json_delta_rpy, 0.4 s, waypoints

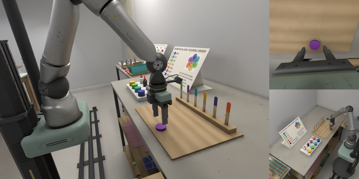R 433 -186 60, 0 0 -100, 7 -100 0, 62. Base. Camera 208 -686 383, 24 91 -33, 95 -29 -11

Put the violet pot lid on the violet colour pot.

{"arm": {"position": {"x": -1.0, "y": -2.4, "z": -36.1}, "rotation": {"roll": -0.1, "pitch": 0.0, "yaw": -0.1}}, "base": {"forward": 0.0, "left": 0.1, "turn_left": 0.0}}
